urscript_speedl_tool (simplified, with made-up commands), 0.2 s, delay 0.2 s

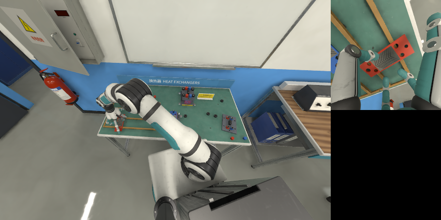R -381 778 446, 0 100 0, -100 0 -4, 61, tips 0 -39 140, 112 -37 129, 22 31 140, -22 31 140, -111 -36 131. Base. Camera 828, 0 82 58, 100 0 0

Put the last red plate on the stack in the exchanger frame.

speedl(in_tool([0.000, 0.001, 0.061, 0.05, 0.01, -0.04]), a=5)
rq_move(158)
set_thumb([0.000, 0.000, 0.000])
set_index([0.000, 0.000, 0.000])
set_middle([0.000, 0.000, 0.000])
set_ring([0.000, 0.000, 0.000])
set_little([0.000, 0.000, 0.000])
set_base([0.000, 0.000, 0.00])
